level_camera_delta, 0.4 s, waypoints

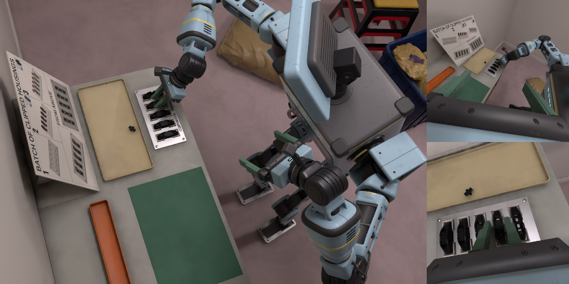R -9 1473 871, -53 83 -20, -35 0 94, 28. L 259 1056 507, -54 54 64, 76 -2 66, 110. Base. Camera 1515, 12 89 44, 99 -13 0

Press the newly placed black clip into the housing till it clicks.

R500498500500500500505 L500500500 B500500500
